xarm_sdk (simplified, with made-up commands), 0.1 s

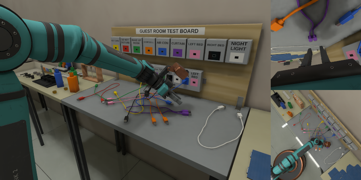R 753 118 73, 60 -44 -67, 60 80 0, 27. Camera 208 -393 446, 47 79 -39, 85 -53 -5
arm.set_servo_cartesian([752.5, 118.5, 73.4, 179.9, 47.9, 143.2])
arm.set_gripper_position(207)

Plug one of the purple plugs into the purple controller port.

arm.set_servo_cartesian([755.9, 118.9, 69.6, 179.9, 47.8, 142.1])
